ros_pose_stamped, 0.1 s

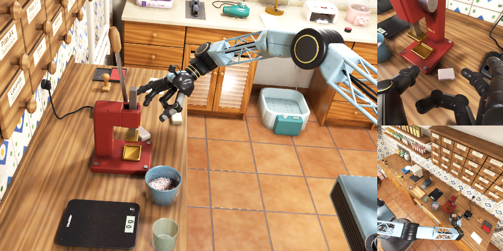R 646 718 127, -49 65 -58, 82 57 -6, 88, tips 0 -55 176, 30 103 172, 0 57 178, -30 -25 119. Camera -564 691 980, 79 -7 -60, -1 -99 10
pose: {position: {x: 0.6464, y: 0.7179, z: 0.1268}, orientation: {x: -0.423, y: -0.783, z: -0.189, w: 0.416}}
gripper: {position: 0.0884}
thumb: {thumb_x: 0.0000, thumb_y: -0.0551, thumb_z: 0.1762}
index: {index_x: 0.0303, index_y: 0.1029, index_z: 0.1724}
middle: {middle_x: 0.0000, middle_y: 0.0566, middle_z: 0.1782}
ring: {ring_x: -0.0303, ring_y: -0.0253, ring_z: 0.1191}

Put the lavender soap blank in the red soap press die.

pose: {position: {x: 0.6626, y: 0.7235, z: 0.1082}, orientation: {x: -0.386, y: -0.799, z: -0.206, w: 0.413}}
gripper: {position: 0.0885}
thumb: {thumb_x: 0.0000, thumb_y: -0.0547, thumb_z: 0.1766}
index: {index_x: 0.0303, index_y: 0.1031, index_z: 0.1722}
middle: {middle_x: 0.0000, middle_y: 0.0561, middle_z: 0.1784}
ring: {ring_x: -0.0303, ring_y: -0.0253, ring_z: 0.1190}
